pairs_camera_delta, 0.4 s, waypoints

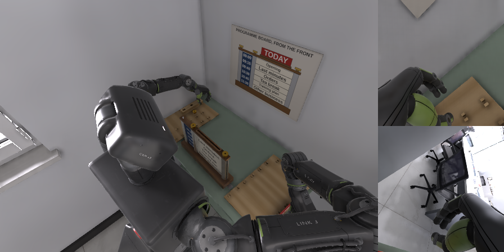R 379 338 719, -19 82 55, 43 57 -70, 13, tips 15 33 124, 24 61 125, 6 60 125, -10 40 66, -21 39 60. L 94 -156 1266, 11 67 73, -85 44 -27, 37, tips 15 -21 125, 24 -72 125, 6 -73 125, -10 -40 66, -22 -39 60. Base. Camera 939, -12 -67 -73

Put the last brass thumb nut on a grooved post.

R: position x=+0 y=-1 z=+0 thumb thumb_x=+0 thumb_y=+0 thumb_z=+0 index index_x=+0 index_y=+1 index_z=+0 middle middle_x=+0 middle_y=+0 middle_z=+0 ring ring_x=+0 ring_y=+0 ring_z=+0 little little_x=+0 little_y=+0 little_z=+0 | L: position x=+0 y=+0 z=+1 rotation rx=-0.1 ry=-0.1 rz=-0.2 grip=+1 thumb thumb_x=+0 thumb_y=+0 thumb_z=+0 index index_x=+0 index_y=+0 index_z=+0 middle middle_x=+0 middle_y=+0 middle_z=+0 ring ring_x=+0 ring_y=+0 ring_z=+0 little little_x=+0 little_y=+0 little_z=+0 | base forward=-1 left=-7 turn_left=+2.9
